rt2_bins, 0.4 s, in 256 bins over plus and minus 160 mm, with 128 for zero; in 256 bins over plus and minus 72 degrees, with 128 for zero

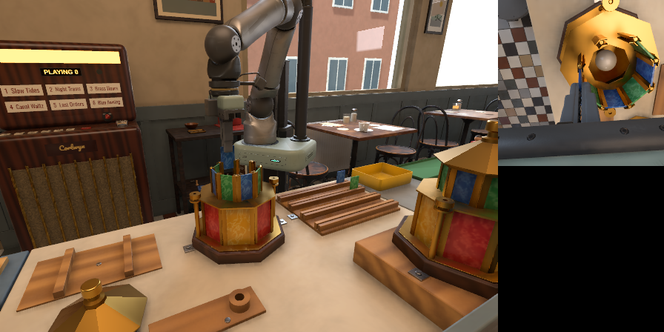R 545 153 209, 0 0 -100, 60 80 0, 2. Base. Camera 1059 485 362, -84 -45 -32, -46 89 -2

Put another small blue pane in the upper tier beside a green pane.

0 128 128 101 128 128 128 255 128 128 128
